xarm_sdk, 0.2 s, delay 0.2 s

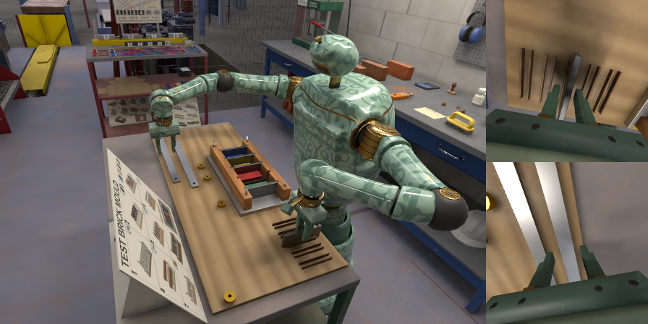R 658 -268 915, 0 -1 -100, 100 0 0, 46. L 378 314 911, -1 0 -100, 0 -100 0, 26. Base. Camera 824 825 1564, -36 -76 -54, -92 39 5
right.set_servo_cartesian([657.8, -268.0, 914.8, -179.8, 0.4, 90.1])
right.set_gripper_position(354)
left.set_servo_cartesian([377.8, 314.2, 910.8, -179.7, 0.5, -0.2])
left.set_gripper_position(199)
base.move(0.0, 0.0, 0.0)

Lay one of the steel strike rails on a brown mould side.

right.set_servo_cartesian([658.0, -268.1, 914.6, -179.8, 0.4, 90.1])
left.set_servo_cartesian([377.6, 314.1, 920.4, -179.7, 0.1, -0.2])
left.set_gripper_position(52)
base.move(0.0, -0.1, 0.0)
